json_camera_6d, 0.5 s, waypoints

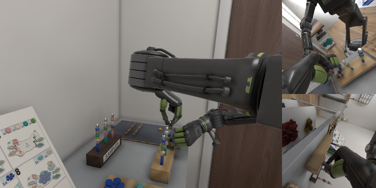R 113 194 700, -90 28 34, -29 19 -94, 0, tips 15 35 124, 16 55 126, 7 45 62, -10 43 56, -22 41 51. L 114 111 687, -3 98 21, -94 -10 33, 0, tips 18 -38 124, 24 -56 126, 6 -51 123, -10 -43 56, -22 -42 51. Base. Camera 404, 3 -98 -21
{"right": {"position": [0.113, 0.194, 0.700], "rotation": [0.326, 0.941, 0.086, -0.292, 0.187, -0.938], "gripper": 0.000, "thumb": [0.015, 0.035, 0.124], "index": [0.016, 0.055, 0.126], "middle": [0.007, 0.045, 0.062], "ring": [-0.010, 0.043, 0.056], "little": [-0.022, 0.041, 0.051]}, "left": {"position": [0.114, 0.111, 0.687], "rotation": [-0.342, 0.186, -0.921, -0.939, -0.097, 0.329], "gripper": 0.000, "thumb": [0.018, -0.038, 0.124], "index": [0.024, -0.056, 0.126], "middle": [0.006, -0.051, 0.123], "ring": [-0.010, -0.043, 0.056], "little": [-0.022, -0.042, 0.051]}, "base": [0.000, 0.000, 0.000]}

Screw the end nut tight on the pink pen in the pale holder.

{"right": {"position": [0.113, 0.194, 0.700], "rotation": [0.327, 0.941, 0.087, -0.292, 0.188, -0.938], "gripper": 0.000, "thumb": [0.017, 0.059, 0.115], "index": [0.021, 0.030, 0.113], "middle": [0.007, 0.045, 0.062], "ring": [-0.010, 0.043, 0.056], "little": [-0.021, 0.041, 0.051]}, "left": {"position": [0.114, 0.111, 0.687], "rotation": [-0.342, 0.185, -0.921, -0.939, -0.101, 0.328], "gripper": 0.000, "thumb": [0.014, -0.053, 0.118], "index": [0.022, -0.045, 0.122], "middle": [0.006, -0.051, 0.124], "ring": [-0.010, -0.043, 0.055], "little": [-0.022, -0.042, 0.051]}, "base": [0.000, 0.000, 0.000]}
